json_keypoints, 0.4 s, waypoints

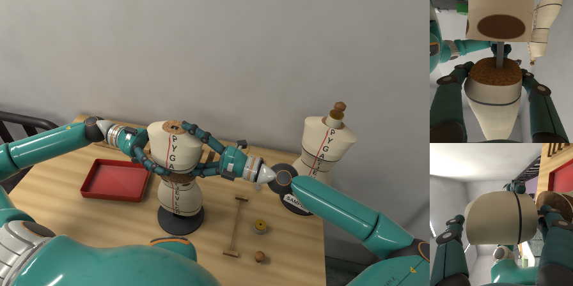R 379 69 320, 4 100 2, 2 2 -100, 126, tips 0 -75 146, 12 74 146, -12 74 146. L 384 112 285, -4 -100 1, 100 -4 1, 87, tips 0 40 154, 12 -55 151, -12 -74 147. Base. Camera -83 -126 834, 69 19 -70, 31 -95 5
{"right": {"points": [374.5, -51.0, 318.1, 377.7, 67.7, 393.3, 380.3, 70.1, 247.2], "thumb": [0.0, -75.0, 145.7], "index": [11.5, 74.2, 146.4], "middle": [-11.5, 74.4, 146.4]}, "left": {"points": [387.9, 232.1, 284.6, 437.3, 110.3, 285.8, 330.1, 114.1, 284.8], "thumb": [0.0, 39.9, 154.5], "index": [11.5, -54.9, 151.3], "middle": [-11.5, -74.1, 146.5]}, "base": [0.0, 0.0, 0.000]}

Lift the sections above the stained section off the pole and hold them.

{"right": {"points": [374.4, -51.5, 318.5, 377.7, 67.4, 382.5, 380.0, 69.4, 258.6], "thumb": [0.0, -62.0, 146.2], "index": [11.5, 57.2, 146.9], "middle": [-11.5, 57.5, 146.9]}, "left": {"points": [387.5, 232.2, 284.7, 429.5, 110.6, 285.9, 337.0, 113.9, 285.1], "thumb": [0.0, 27.8, 154.1], "index": [11.5, -37.5, 152.1]}}
